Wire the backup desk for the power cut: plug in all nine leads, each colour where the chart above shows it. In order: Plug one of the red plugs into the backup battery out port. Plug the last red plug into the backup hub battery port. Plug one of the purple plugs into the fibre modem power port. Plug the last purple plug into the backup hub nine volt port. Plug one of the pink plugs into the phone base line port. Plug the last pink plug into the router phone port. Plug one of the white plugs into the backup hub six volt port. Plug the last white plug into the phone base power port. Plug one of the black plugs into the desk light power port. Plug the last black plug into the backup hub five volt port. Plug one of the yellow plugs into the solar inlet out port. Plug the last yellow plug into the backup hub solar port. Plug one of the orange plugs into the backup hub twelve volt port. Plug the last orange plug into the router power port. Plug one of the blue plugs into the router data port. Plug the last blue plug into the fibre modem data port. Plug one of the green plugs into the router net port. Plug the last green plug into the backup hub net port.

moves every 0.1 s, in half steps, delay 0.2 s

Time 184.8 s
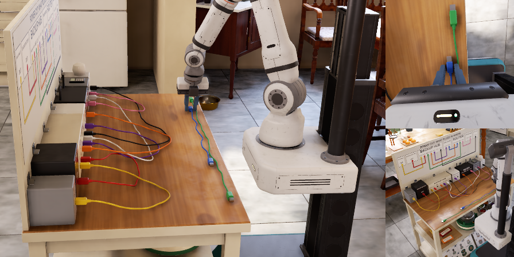C522 R504679737497597526599500513022e551546693

hold
R499504501
hold
hold
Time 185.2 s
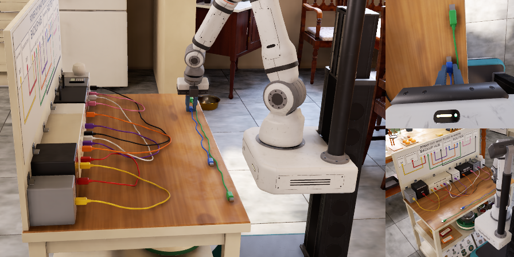C522 R504680737497597526599500513014e551547693

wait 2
R497494500
R493486498500496500500
R483472493500488500500
R471462486500480500500
R456456481500472500500
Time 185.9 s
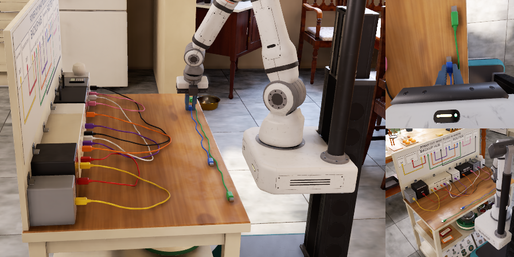C522 R503678737496597526599500515014e552546692

R446458476500464500500
R439462474500462500500
R439466471500462500500
R436476471500462500500
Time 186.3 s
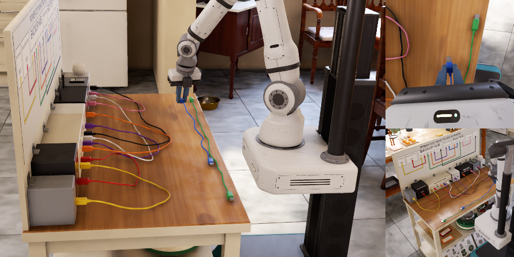C522 R494669732491597525593500536014e555545688

R434488471499460501500
R428496471500460503500
R428498471501462501500
R429498469500462500500
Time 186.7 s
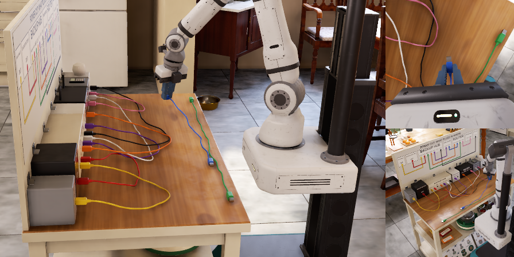C522 R480665726484597521579500561014e553545687

R429498469500460500500
R429498469500460503500
R429498469500462503500
R428498471500462500500
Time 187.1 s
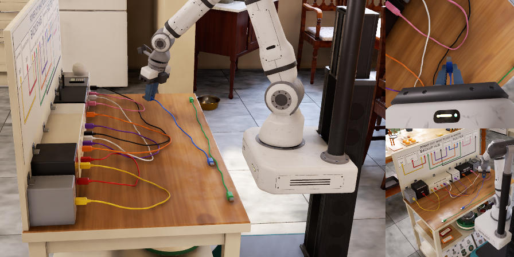C522 R464664720479596516558499581014e545547687

R428498471500462500500
R429500469500462500500
R431498471499462501500
R429498469499460501500
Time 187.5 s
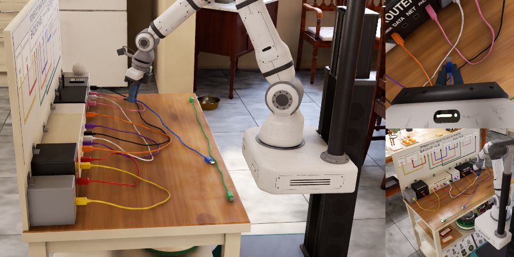C522 R449664714475596509534500594014e536551687

R429500469500460503500
R435504470501464501500
R439508471500468500500
R453518475500474500500
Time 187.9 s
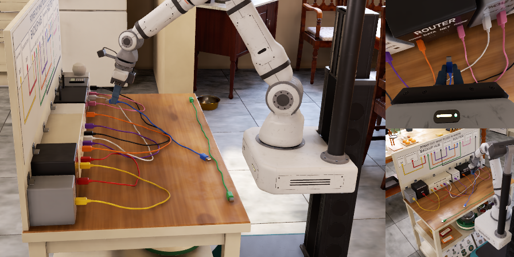C522 R434664707473596501505500600014e527556688

R468530480499480501500
R482528483500488503500
R491520490
R497510494500498500500
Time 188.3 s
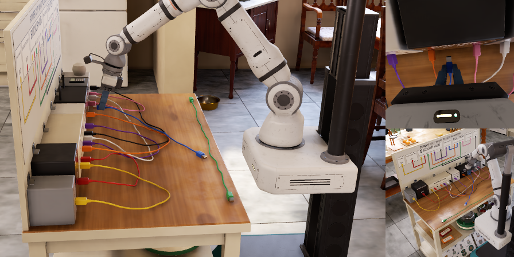C522 R425669702473596496488500599014e519562688

hold
hold
hold
hold
R492498500
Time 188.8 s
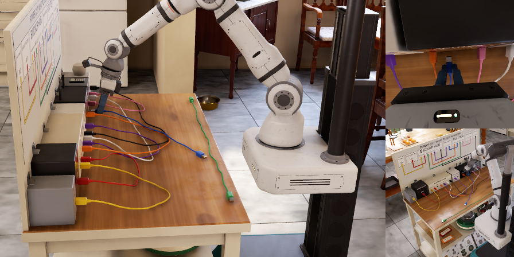C522 R425671701473596496486500599014e517563688

R483498499
R479500497499500501500
R479500497
R476500497
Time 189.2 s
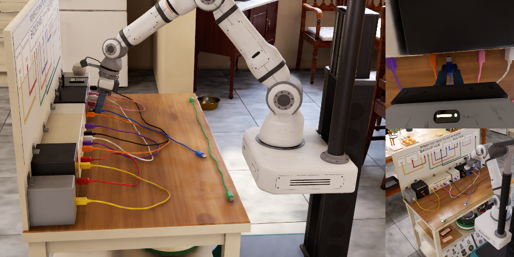C522 R422671701473596496486500599014e516564688

R475500496501500501500
R472500496
R475500496
R479502497
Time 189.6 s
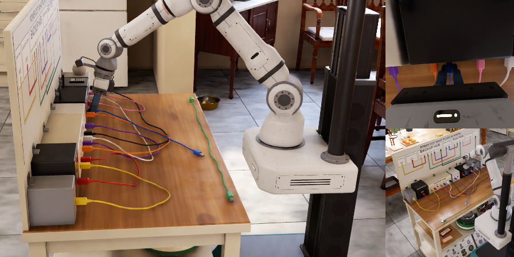C522 R419670701473596496486500599014e513567688

hold
R489502499
R494502500
R500502500
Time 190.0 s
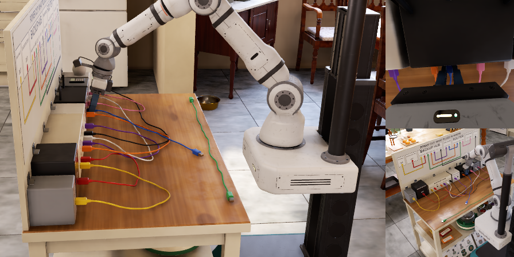C522 R418670700474596496486500599014e512568688

R503502500
hold
hold
R503500500499500499510
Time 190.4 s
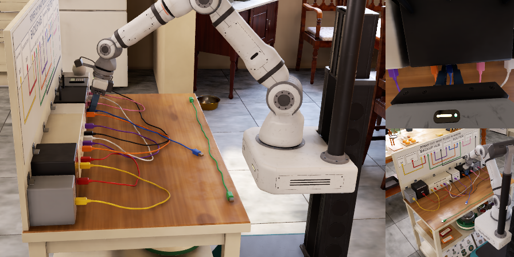C522 R418671700472596496486500599014e513567688

R503500500499500499508
hold
hold
R500496500
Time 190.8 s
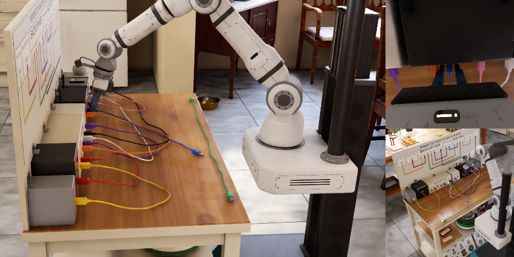C522 R418671700472596496486501599022e513567688

R504484502
R508472500
R510470499500496500500
R513476494500488500500
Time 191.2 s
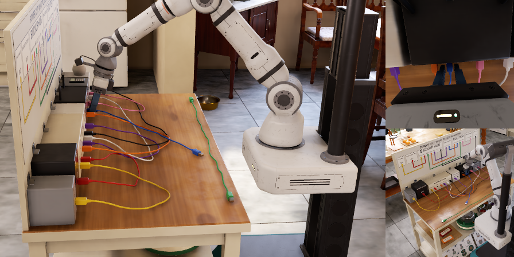C522 R418669701472596496486501599022e513566688

R523480484501478499500
R537476475501470499500
R548478467500464500500
R556484463500462500500
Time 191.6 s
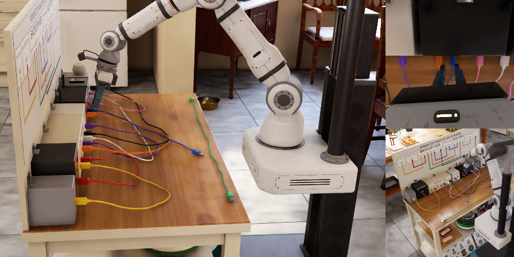C522 R422663698473596493475500597022e517563687

R559492461500460500500
R560498459501460499500
R560500459500460497500
R560500459499460499500
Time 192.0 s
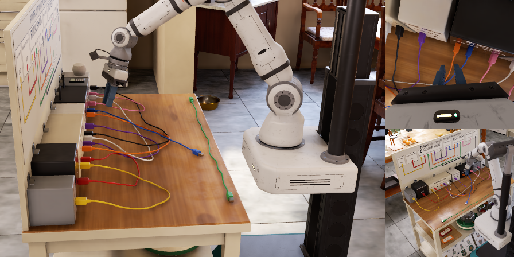C522 R434661690476596486449500586022e526557685

R560500462500462500500
R560500462500462500500
R560498459501460499500
R559500461501460499500
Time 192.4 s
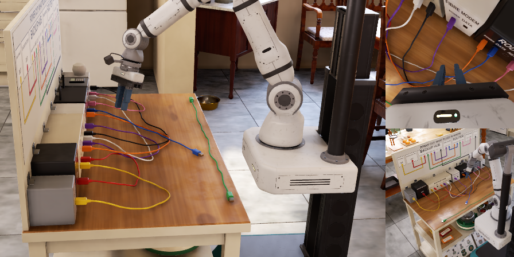C522 R447661682481596480427499568022e533552682

R559500461500460497500
R560500459499460499500
R560500459500460500500
R562500461500462500500
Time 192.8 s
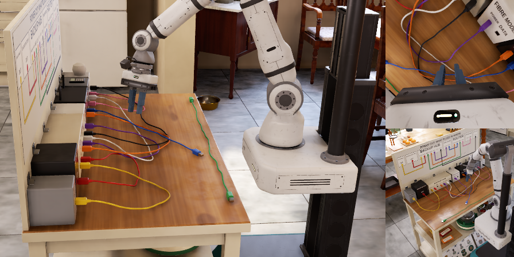C522 R459661673488596476410500544022e540549680

R560500462501462499500
R559500461501460499500
R559498461500460500500
R559498461499460499500
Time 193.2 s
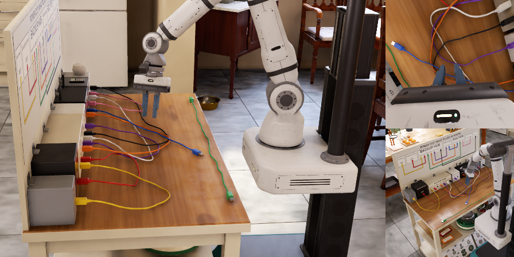C522 R472661665495596474401499516022e546546677

R562500461499460499500
R560500459501460499500
R560500459500462500500
R559500461500462500500
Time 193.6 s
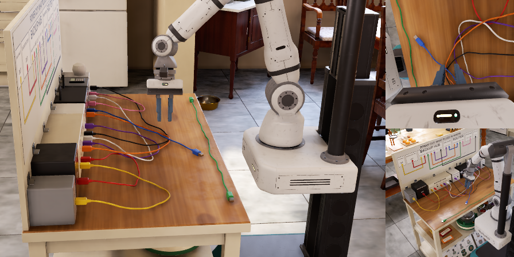C522 R485661657503596474401500487022e553544675

R560506462500460500500
R559514461500460500500
R557528462500464500500
R553538466500466500500
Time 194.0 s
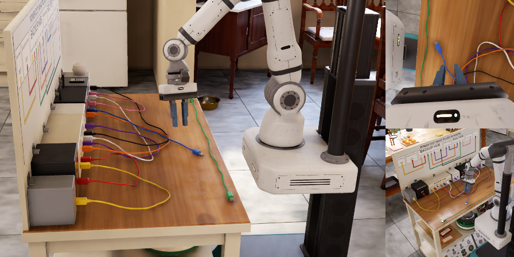C522 R497662648510597476409499459022e559543673

R541536474499474499500
R525526483499484499500
R512512492500492500500
hold
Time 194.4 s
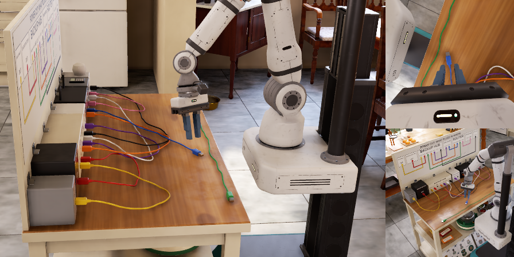C522 R507669642515597479420500440022e559543670

R501500501
hold
hold
hold
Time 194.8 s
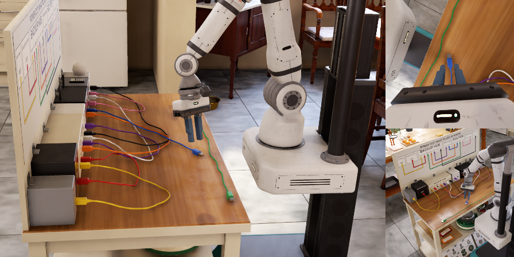C522 R508670641516597479421500438022e558543669

R500514497
R503528495500496500500
R505540493
R503540495500496500500
R502532496
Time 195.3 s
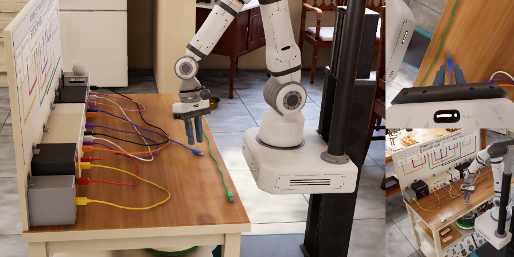C522 R508673641516597480422500437022e555544668

R501520499
R503510500
hold
hold
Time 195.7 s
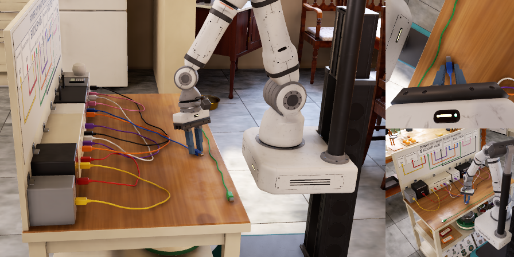C522 R509679640517597480423500436022e549546666

R500500500500500500478
hold
hold
hold
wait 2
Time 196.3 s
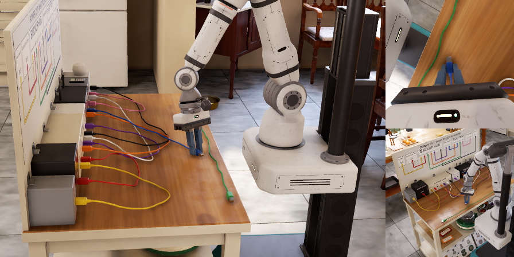C522 R509680640516597480423500436015e549546666

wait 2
R500492500
R496484501500504500500
R488474505500512500500
R478468509500520500500
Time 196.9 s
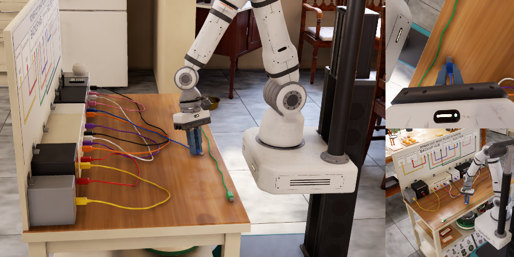C522 R509679640516597480423500436014e549546666

R467466514500528500500
R459468518500534500500
R458470519499536499500
R455468519500538500500
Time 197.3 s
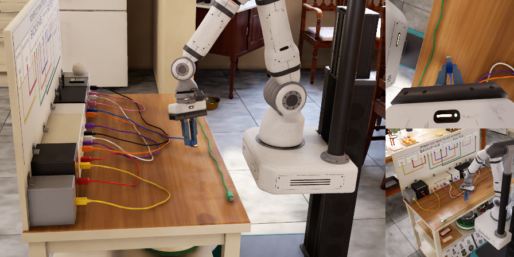C522 R504672642513597477413500450014e554544669

R455472519500538500500
R452476519500538500500
R451484520500538500500
R449492521500538500500
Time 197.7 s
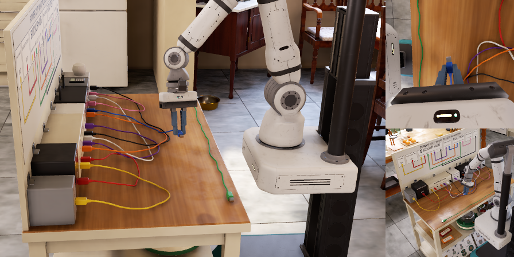C522 R494666646507596474403500475014e555544671

R449496521500538500500
R449498521500538500500
R446500521501538501500
R446500521501538501500
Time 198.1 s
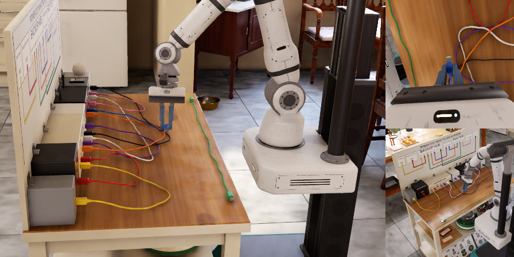C522 R483664651500596473400501503014e552544672

R448498523500538500500
R448498523499538501500
R448498523499538501500
R448500523500538500500
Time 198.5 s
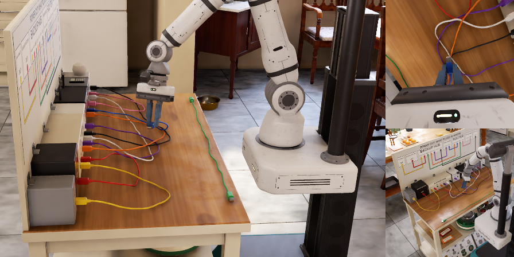C522 R472664655492596475405500531014e547546673

R448498523500538500500
R449498521500538500500
R448498523501538501500
R446500521501538501500
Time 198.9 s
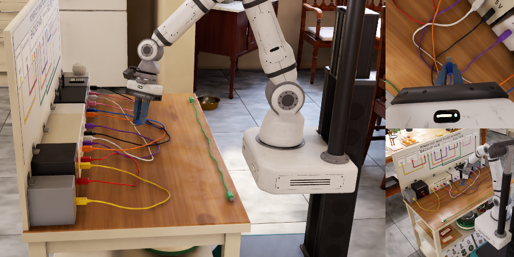C522 R461664660485596478417501556014e542548674

R446498521499538501500
R449498521499538501500
R449498521500538500500
R448498523501538501500
